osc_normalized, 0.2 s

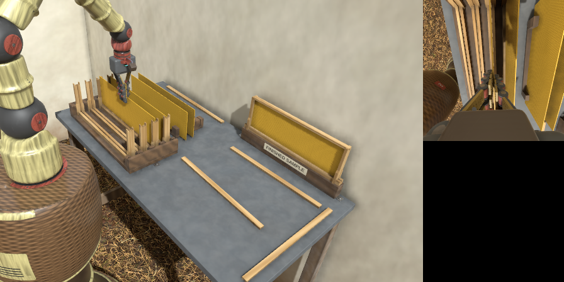R 518 -93 174, 0 1 -100, 80 -60 0, 2. Base. Camera -699 -638 895, 81 11 -58, 19 -98 8

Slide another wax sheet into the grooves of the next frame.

[-0.002, 0.001, -0.052, 0.000, 0.000, 0.000, 1.00, 0.000, 0.000, 0.000]
